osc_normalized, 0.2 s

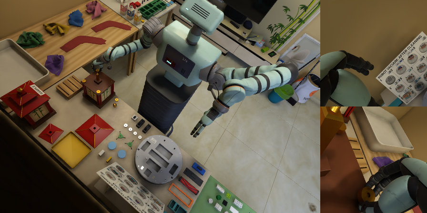R 224 -480 195, 0 0 -100, 56 -83 0, 17, tips 12 24 104, 20 55 105, 5 53 104. L 363 293 641, 1 0 -100, -100 -1 -1, 81, tips 13 10 103, 18 -89 104, 3 -90 105. Base. Camera 816 234 1320, -51 -15 -85, -59 77 22

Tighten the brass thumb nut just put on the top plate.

[0.000, 0.000, 0.000, -0.001, 0.000, 0.047, 0.56, -0.013, -0.052, 0.013, 0.001, 0.031, 0.006, 0.000, 0.019, 0.006, 0.000, 0.000, 0.000, 0.000, 0.000, 0.000, -1.00, 0.000, 0.000, 0.000, 0.000, 0.000, 0.000, 0.000, 0.000, 0.000, 0.000, 0.000, 0.000]
